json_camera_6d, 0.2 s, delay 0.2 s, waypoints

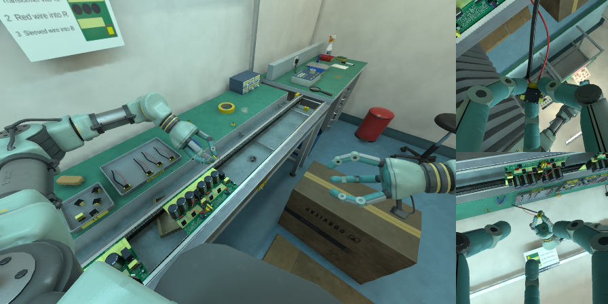R 270 68 433, -83 10 55, -56 -14 -81, 55, tips 0 -36 147, 30 17 147, -31 18 147. L -57 19 568, 73 65 20, 51 -73 46, 15, tips 0 16 147, 12 -8 146, -14 -9 146. Base. Head 22 42. Camera 680, 0 -72 -69
{"right": {"position": [0.270, 0.068, 0.433], "rotation": [0.003, 0.984, -0.177, -0.562, -0.145, -0.815], "gripper": 0.055, "thumb": [0.000, -0.036, 0.147], "index": [0.030, 0.017, 0.147], "middle": [-0.031, 0.018, 0.147]}, "left": {"position": [-0.057, 0.019, 0.568], "rotation": [-0.444, 0.231, 0.866, 0.514, -0.726, 0.457], "gripper": 0.015, "thumb": [0.000, 0.016, 0.147], "index": [0.012, -0.008, 0.146], "middle": [-0.014, -0.009, 0.146]}, "base": [0.000, 0.000, 0.000], "head": [0.385, 0.734]}

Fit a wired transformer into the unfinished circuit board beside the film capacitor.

{"right": {"position": [0.264, 0.049, 0.437], "rotation": [-0.272, 0.865, -0.422, -0.333, -0.496, -0.802], "gripper": 0.056, "thumb": [0.000, -0.037, 0.147], "index": [0.031, 0.018, 0.147], "middle": [-0.031, 0.018, 0.147]}, "left": {"position": [0.044, 0.010, 0.530], "rotation": [-0.055, 0.200, 0.978, 0.463, -0.863, 0.202], "gripper": 0.001, "thumb": [0.000, 0.007, 0.143], "index": [0.001, -0.001, 0.141], "middle": [-0.003, -0.002, 0.141]}, "base": [0.000, 0.000, 0.000], "head": [0.384, 0.734]}
